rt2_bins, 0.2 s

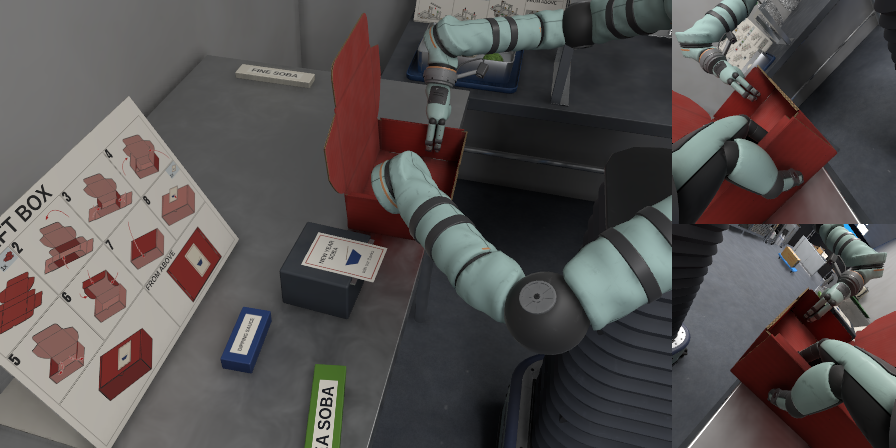R 485 -168 834, 0 5 -100, 0 100 5, 6, tips 13 35 103, 18 53 103, 4 54 103. L 476 78 831, 0 -5 -100, -3 100 -5, 4, tips 13 -28 104, 16 -45 105, 3 -46 105. Base. Camera 366 888 1556, 22 -71 -67, -96 -29 -1

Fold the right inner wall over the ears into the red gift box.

0 128 129 127 128 128 128 255 128 125 130 128 129 129 128 129 129 128 128 128 128 128 128 255 127 131 129 128 126 128 128 128 128 128 128 128
